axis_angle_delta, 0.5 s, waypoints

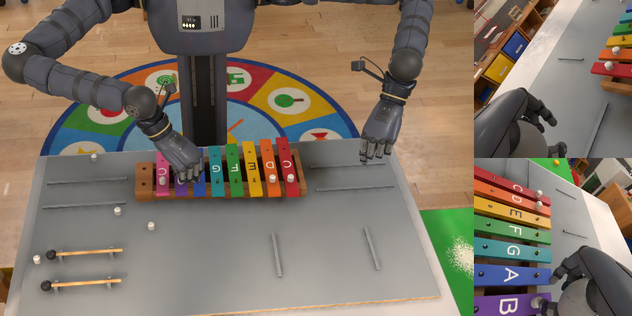R 522 -53 96, -3 -6 -100, 48 87 -7, 13, tips 16 28 125, 15 68 126, 6 43 74, -10 40 66, -22 39 60. L 522 376 140, 0 0 -100, -84 55 0, 14, tips 15 -27 124, 15 -68 126, 6 -43 74, -10 -40 66, -22 -39 59. Camera 1476 -10 1104, -70 6 -71, 7 100 1

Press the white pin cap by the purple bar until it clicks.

right position: -1.0 -1.3 -1.8; rotation: 0.88 -0.48 0.00 3.7; gripper: 1.4; thumb: -0.1 -0.1 0.0; index: 0.0 0.0 0.0; middle: 0.0 0.0 0.0; ring: 0.0 0.0 0.0; little: 0.0 0.0 0.0
left position: 0.0 -0.1 0.0; rotation: 0.94 -0.34 0.02 0.1; thumb: 0.0 0.0 0.0; index: 0.0 0.0 0.0; middle: 0.0 0.0 0.0; ring: 0.0 0.0 0.0; little: 0.0 0.0 -0.1
